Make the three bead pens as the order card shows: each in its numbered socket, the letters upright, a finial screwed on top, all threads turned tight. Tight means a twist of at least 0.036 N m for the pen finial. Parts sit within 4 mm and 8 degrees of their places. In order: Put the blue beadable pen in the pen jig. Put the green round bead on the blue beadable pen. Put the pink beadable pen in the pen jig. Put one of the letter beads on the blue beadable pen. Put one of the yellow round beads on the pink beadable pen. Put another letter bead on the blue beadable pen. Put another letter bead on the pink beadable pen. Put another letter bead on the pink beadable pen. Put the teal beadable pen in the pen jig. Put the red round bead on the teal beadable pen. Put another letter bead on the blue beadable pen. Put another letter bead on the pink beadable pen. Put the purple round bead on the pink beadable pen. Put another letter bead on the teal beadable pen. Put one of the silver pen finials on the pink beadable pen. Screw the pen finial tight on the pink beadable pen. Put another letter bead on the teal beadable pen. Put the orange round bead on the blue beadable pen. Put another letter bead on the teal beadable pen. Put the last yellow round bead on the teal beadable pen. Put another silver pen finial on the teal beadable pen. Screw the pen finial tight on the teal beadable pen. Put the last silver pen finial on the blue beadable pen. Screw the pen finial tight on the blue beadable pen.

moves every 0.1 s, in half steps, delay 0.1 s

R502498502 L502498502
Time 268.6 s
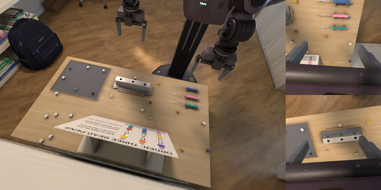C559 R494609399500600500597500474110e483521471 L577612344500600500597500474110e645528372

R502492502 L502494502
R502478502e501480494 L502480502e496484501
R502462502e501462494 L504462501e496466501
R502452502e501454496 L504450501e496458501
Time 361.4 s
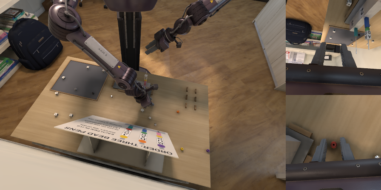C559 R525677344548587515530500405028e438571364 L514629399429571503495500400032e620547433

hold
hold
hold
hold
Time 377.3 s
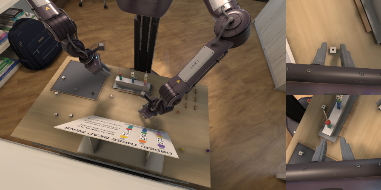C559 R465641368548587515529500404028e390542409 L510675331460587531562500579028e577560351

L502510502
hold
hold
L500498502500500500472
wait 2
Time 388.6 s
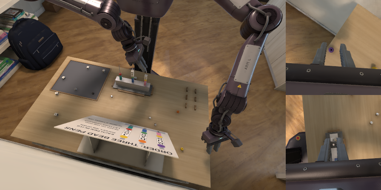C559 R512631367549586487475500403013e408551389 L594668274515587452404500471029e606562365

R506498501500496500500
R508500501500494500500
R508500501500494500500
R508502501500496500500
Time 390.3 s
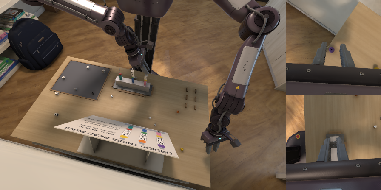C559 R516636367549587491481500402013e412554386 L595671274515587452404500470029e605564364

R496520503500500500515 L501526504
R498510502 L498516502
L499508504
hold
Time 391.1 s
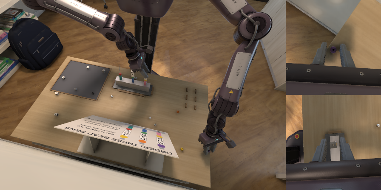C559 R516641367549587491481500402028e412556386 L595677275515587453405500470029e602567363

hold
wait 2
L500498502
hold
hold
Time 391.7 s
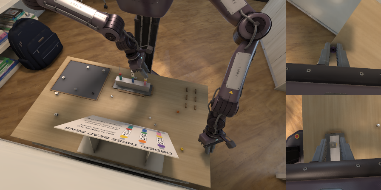C559 R516641367549587491481500402028e412557386 L595678274515587453405500470013e602567363

R490494503 L499488504
R481486507 L495476507500504500500
R465472507498502500500 L488462514498512500500
R450460507500506500500 L475454525500520500500
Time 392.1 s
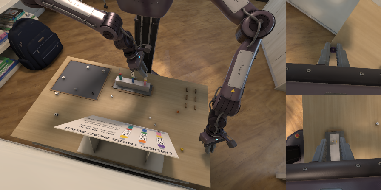C559 R513639367549587491481500402028e410556388 L594675275514587452404500472013e603566363

R434454505500512500500 L459450542500534500500
R421456500500518500500e437468557 L445452556500548500500
R408466494500522500500e436474569 L436458567500556500500
R400480489500524500500e438484579 L431462572500562500500
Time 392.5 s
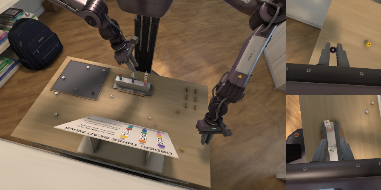C559 R498630367548587485470500404028e398549398 L585664285500586450400500501013e614557370

R393492488500526500500e443494586 L427466576500564500500
R392498488500526500500e450496591 L427464576500564502500e517490520
R390500488500526500500 L428464578500564502500e522488529
R390498488500526500500 L430462578500564502500e523498533
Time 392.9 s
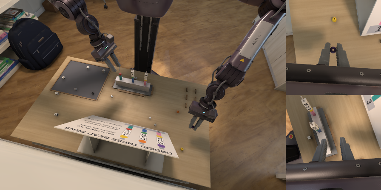C559 R474628364544587476452500412028e385547418 L569657301477586456412501548013e622552379

R390500488500526500500 L430462580500564500500e515502524
R390502488500526500500 L432464580502564500500e508496511
R387500487500528502500 L432464580502564500500e502490502
R387500487500528502500 L432464580500564500500
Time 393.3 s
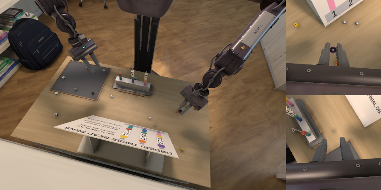C559 R449628361538586468435500424028e378547438 L553648318459587472445501583013e627551385

R390504488500526500500 L432464582500564500500
R394510490500526500500 L434464581502564502500
R400524489500526500500 L436464581502564500500
R406540488500526502500 L438464581502564500500
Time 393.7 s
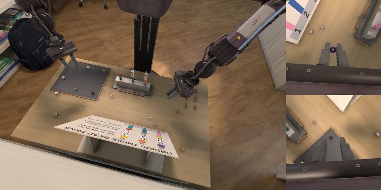C559 R425630358531586461421500439028e378549452 L539641336450586495490501600013e626549384

R410554490500528502500 L438466581502564500500
R414566493500528500500 L438464581500562500500e457476449
R418570493498526500500 L442466578500560500500e452470446
R418572493498526500500 L447470574500558500500
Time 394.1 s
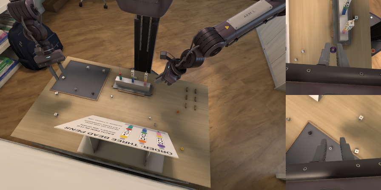C559 R405643355522587456410501456028e378550454 L524633353454587518538501592013e620545375

R423572494500526500500 L458482562502548500500
R432568493500522502500 L470494544502536500500
R449560495498518502500 L483502524500520502500
R467548498498512500500 L495506511500508502500
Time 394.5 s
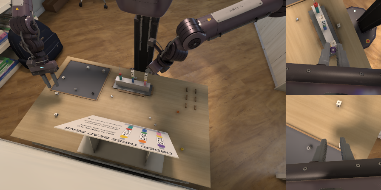C559 R388659353514587452404500472028e378553449 L516630365463587533566500575013e609541365

R486532500500506500500 L501504506
R496516501e501502478 L503502504
R502506500 L502500502500500500500
R500500500
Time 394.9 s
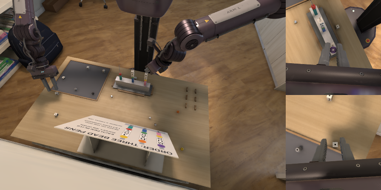C559 R385666353512587452403500477028e378555444 L515631366463586534568500574013e608541364

R502500502
hold
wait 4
R504498501 L504500501
R506498501 L506502501
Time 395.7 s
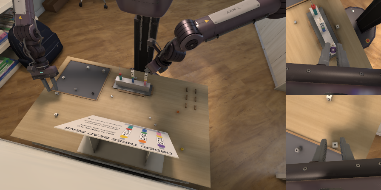C559 R385666353512587452403500477028e378555444 L515631366463586534568500574013e607541364

hold
hold
hold
L500498502
L498498502
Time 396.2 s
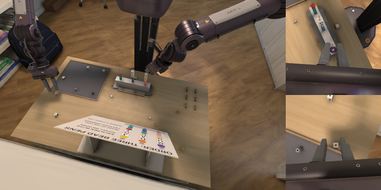C559 R386666353512587452403500477028e378555443 L516631366463586534568500574013e608541364

L497500504
L495500507
L493500509
L493502509
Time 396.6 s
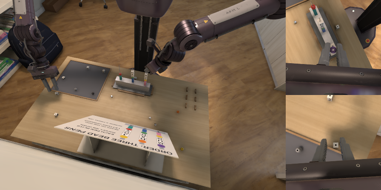C559 R385666353512587452403500477028e378555443 L514631366463586534568500574013e607542364

L495504507
L499506504
L500506502
L502506502
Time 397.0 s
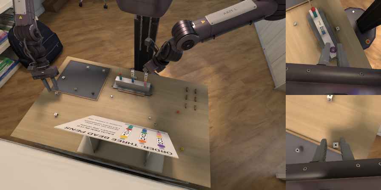C559 R385666353512587452403500477028e378555443 L513632368463586534568500574013e606542363

L502506502
hold
hold
hold
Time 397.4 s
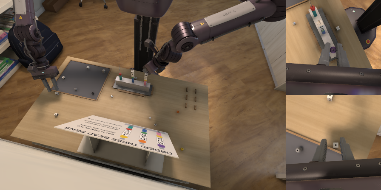C559 R385666353512587452403500477028e378555443 L513634368463586534568500574013e605543362

R500502502492502499500 L502502502
R500510500484504498500 L502508502
R498520502477504495500 L502512502
R496528503473506493500 L502514502
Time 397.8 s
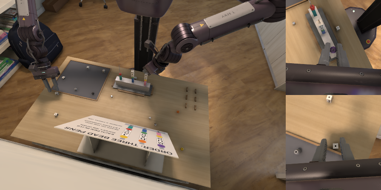C559 R385668353512582445402500478028e378556445 L513635368463586534568500574013e605543362

R497532504473504495500 L502512502
R498528502477504497500 L502510502500500500515
R502520502488502498500
R502510502
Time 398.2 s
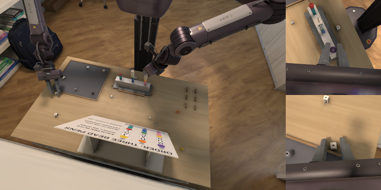C559 R384675353513571431402500481028e379561444 L513638368463586534568500574013e605544362

R502502502 L502500500
hold
hold
R500498502500500500472
hold
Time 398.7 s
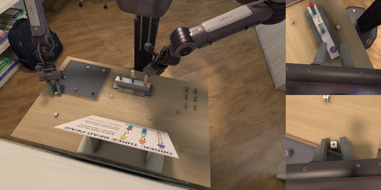C559 R384676353513571431402500481028e379563443 L513638368463586534568500574028e604545362

R502500500
hold
hold
hold
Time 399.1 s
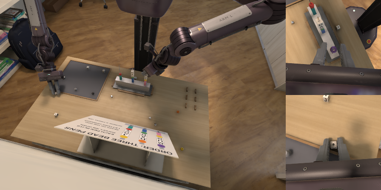C559 R384676353513571431402500481013e379563443 L513638368463586534568500574028e604545362

hold
hold
R502488502 L510494497
R506476503500498500500 L517488488
R519460506500490500500 L523486475498494498500
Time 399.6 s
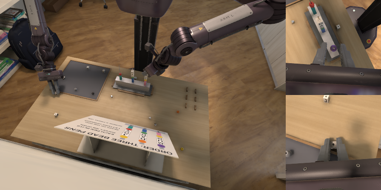C559 R384675353513571431402500481013e379562443 L514637367463586534568500574028e605544362

R537450507498480500500 L529488462497486494500
R560446514500464500500 L529500448497476490500
R581446520500452500500 L526516434494464487500
R596448522500444500500 L519532427492452483500e491504493
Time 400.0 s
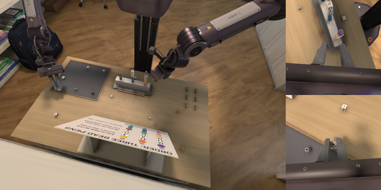C559 R394664356527571435408500462013e378557450 L519636357464589527556498583028e608543365

R604450525500436500500 L514542423491444481500e482508486
R605452529500434500500 L514544422491442479500e471510480
R605452531502436500500 L514546423493442479500
R605452531502436500500 L514546423495442478500
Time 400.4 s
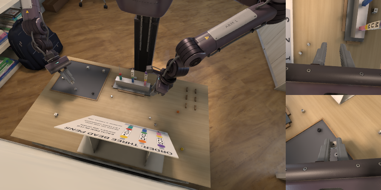C559 R416654361553571453435499424013e378554452 L523645339470595508517498598028e605545362

R605452531500438500500 L516544425499442478500
R603452531500446498500 L517544427503442477500
R601452529502456500500e502486455 L517544431503444479500
R600452527502472500500e501488466 L514544436504448481500
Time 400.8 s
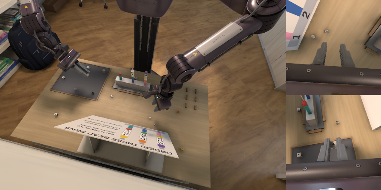C559 R439643367568570480472500404013e378552446 L526656323486599499473497596028e594549356

R600450525500486500500e499494480 L514544442504452481500
R600452525500494500500e502496484 L510540456504462485500
R596454524e501494478 L508536471503474490500
R585462519 L506526485499486494500
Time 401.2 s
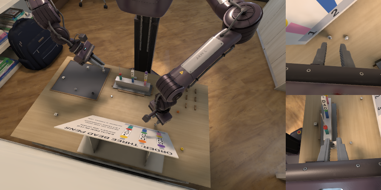C559 R460633373569571487482500402013e378550442 L528665311498600500443499582028e580556351

R571474515 L504516497
R550490512 L502508500
R529502508 L502502502500500500500
R513504504 L500500502
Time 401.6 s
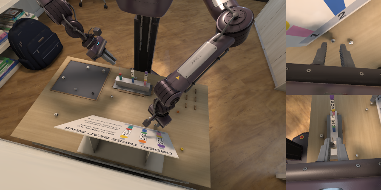C559 R474629375569571487482500402013e379550437 L529669309500600500440500580028e576559351

hold
R502500502
hold
hold
hold
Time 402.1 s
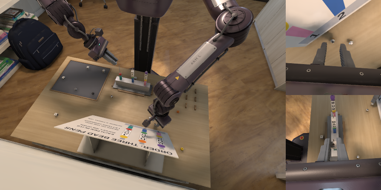C559 R475630376570571487482500402013e379550436 L529669309500600500440500580028e576559351

hold
hold
R500500502
hold
R500498502
R500498502
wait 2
R504500501
R506500501
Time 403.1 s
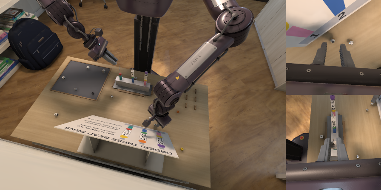C559 R475630376570571487482500402013e379550436 L529669309500600500440500580028e576559351

R508500501
R512500500
R512500500
R512500500
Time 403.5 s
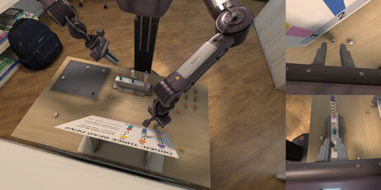C559 R477630375569571487482500402013e379550434 L529669309500600500440500580028e576559351

R512500500
R512500500
R510502501
R506504501
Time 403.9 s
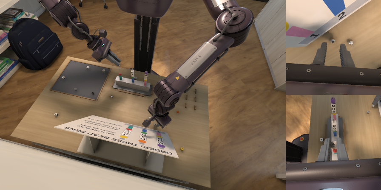C559 R479630375570571487482500402013e380551432 L529669309500600500440500580028e576559351

R504508501
R502508502
R500504502
hold
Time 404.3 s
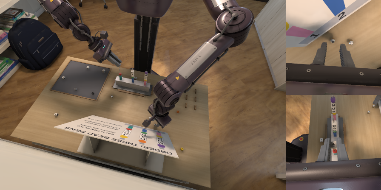C559 R479632375570571487482500402013e380552431 L529669309500600500440500580028e576559351

R500500502
hold
R502500502
R502506502 L502504502
R500514502 L502512502
R500526502 L500522500
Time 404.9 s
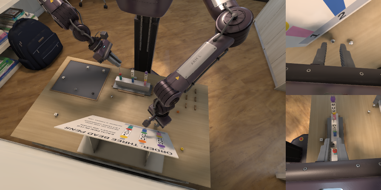C559 R479633375569571487482500402013e380552430 L529669309500600500440500580028e576559351

R502536502 L500530500
R502546502 L502532502
R500548502e509516477 L502528502
R500538502e507508479 L502518500
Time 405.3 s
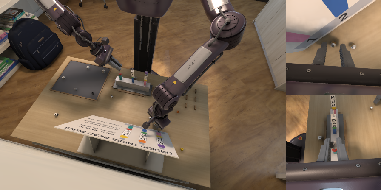C559 R480641375570571488482500402013e381555428 L529676309500600500440500580028e573563351

R500526502 L500510502
R500514502
hold
hold
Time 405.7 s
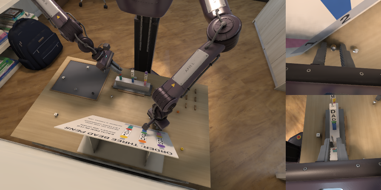C559 R479647375570571487482500402013e382557425 L529679309500600500440500580028e572565351

R502498502500500500515 L502498502500500500472
hold
hold
R500500502 L500500502
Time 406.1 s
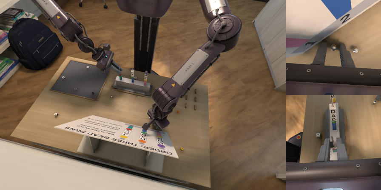C559 R479647375570571487482500402020e382557425 L529679309500600500440500580028e572565351

hold
hold
hold
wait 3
R494494503 L502488502
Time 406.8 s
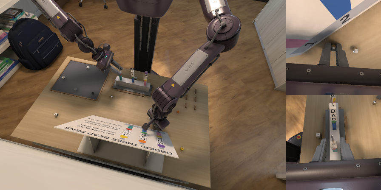C559 R479648375570571487482500402028e382557425 L529679309500600500440500580011e572565351

R485488506 L503476504498498500500
R476478513498500498500 L499458506498490500500
R469472522499502496500 L498442512500480500500
R470472534499504492500 L497430521500468500500
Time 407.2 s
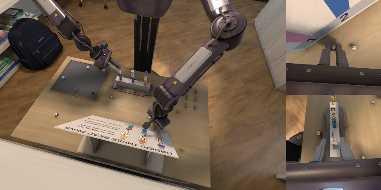C559 R476645376570570487482499402028e381555430 L529674309500600499437501578011e575562351

R477474537497504490500 L495424527500456500500
R490480532499504490500 L494422529502446500500
R499488520499504494500 L494424531502440500500
R502494512 L492426531500438500500e521474503
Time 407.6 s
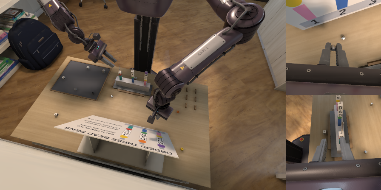C559 R471640383574565484479500402028e378553444 L527658315500600499416501554011e582556352

R501498506500500498500e500500502 L492426531500440500500e514462502
L492424533502440500500e508446501
L493424535502438500500e500436502
L491438541500438500500e499438504
